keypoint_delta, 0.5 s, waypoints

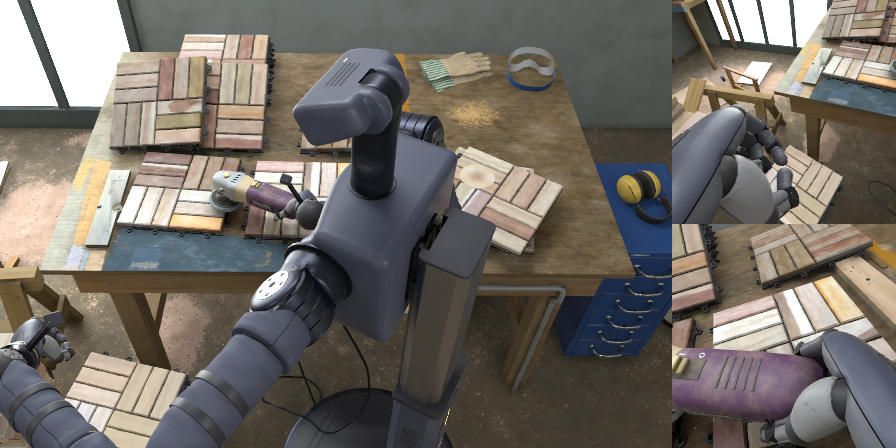R -127 1288 1189, -64 71 29, 54 14 83, 39, tips 12 12 127, 20 73 125, 3 59 126, -12 58 122, -28 60 109. L -489 1057 633, 35 88 31, 66 0 -75, 0, tips 18 -37 106, 19 -56 108, 6 -44 74, -10 -40 66, -21 -39 60. Base. Camera 1380, 0 75 66, 100 -1 0

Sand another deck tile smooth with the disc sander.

R504499497502494517485490492t505523499i500480494m501487494l500500500 L501500498500499501500499501t500500500i500500500m500500500r500501500l500500500 B500500500
